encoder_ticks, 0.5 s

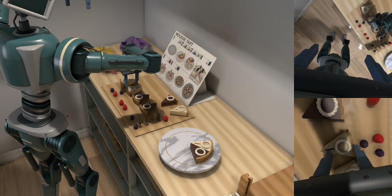R joints 76 49 -93 98 -101 79 4, 460 -237 73, -1 -1 -100, -73 69 0, 50. L joints 150 5 -109 75 -30 98 -117, 352 -18 520, 0 0 -100, 0 -100 0, 110. Torso joints 487. Base. Camera -751 -914 928, 74 36 -57, 43 -90 0
2910,2606,992,3168,895,2942,2097,50,3759,2110,802,2902,1708,3163,717,110,487,0,0,2048

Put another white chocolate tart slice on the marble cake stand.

2884,2595,983,3147,876,2915,2094,50,3759,2110,802,2902,1708,3163,717,110,487,0,0,2048
